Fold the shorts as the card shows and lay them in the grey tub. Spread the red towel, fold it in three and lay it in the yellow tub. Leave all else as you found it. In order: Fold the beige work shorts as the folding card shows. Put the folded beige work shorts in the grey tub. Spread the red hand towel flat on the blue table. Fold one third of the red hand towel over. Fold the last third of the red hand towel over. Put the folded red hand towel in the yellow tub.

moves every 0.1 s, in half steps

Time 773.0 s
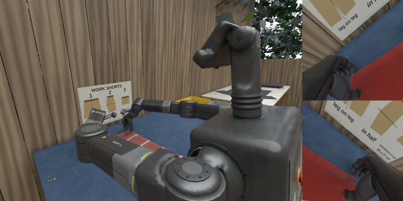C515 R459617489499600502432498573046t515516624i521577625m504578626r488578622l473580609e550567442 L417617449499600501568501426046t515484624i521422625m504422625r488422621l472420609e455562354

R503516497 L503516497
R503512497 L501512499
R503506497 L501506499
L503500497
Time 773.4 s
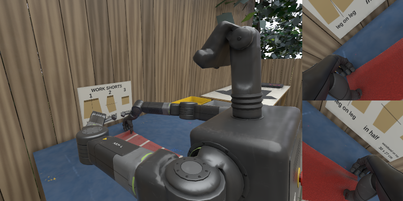C515 R459620489499600502432498573046t515516624i521577625m504578626r488578622l473580609e550568441 L417620449499600501568502427046t515484624i521422625m504422625r488422621l472420609e456564354

R503498497 L503498497
hold
hold
hold
R501500499 L503500497
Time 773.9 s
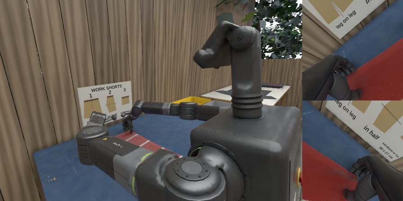C515 R459620489499600502432498573046t515516624i521577625m504578626r488578622l473580609e550569441 L417620449499600501568502427046t515484624i521422625m504422625r488422621l472420609e456564354

R501502499 L503502497
R503504497
R503506497 L503502497
L501504499
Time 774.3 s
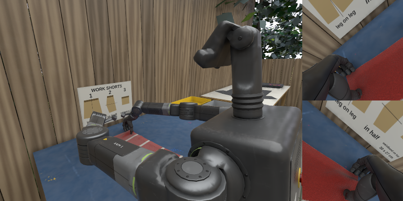C515 R459621489499600502432498573046t515516624i521577625m504578625r488578622l473580609e550569441 L417620449499600501568502427046t515483624i521422625m504422625r488422621l472420609e456564354

R501506499 L501504499t499500500
Rm501500500
L501506499
Li500501500
